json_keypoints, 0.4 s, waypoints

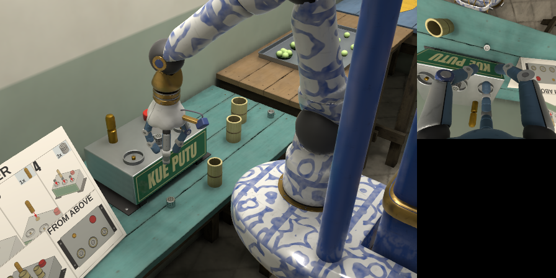R 368 163 912, 8 1 -100, 28 96 3, 35, tips 0 -26 147, 22 13 147, -22 12 147. Base. Camera -276 788 1573, 52 -63 -57, -77 -63 0
{"arm": {"points": [358.4, 162.1, 1031.8, 360.2, 136.8, 911.4, 375.7, 189.7, 913.1], "thumb": [0.0, -25.8, 146.7], "index": [22.2, 13.0, 146.6], "middle": [-22.2, 12.2, 146.9]}, "base": [0.0, 0.0, 0.000]}

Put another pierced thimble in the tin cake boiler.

{"arm": {"points": [354.3, 167.3, 947.6, 369.3, 141.0, 828.3, 352.8, 193.7, 827.4], "thumb": [0.0, -26.0, 146.3], "index": [22.0, 13.0, 146.6], "middle": [-22.2, 12.3, 146.9]}, "base": [0.0, -0.1, 0.000]}
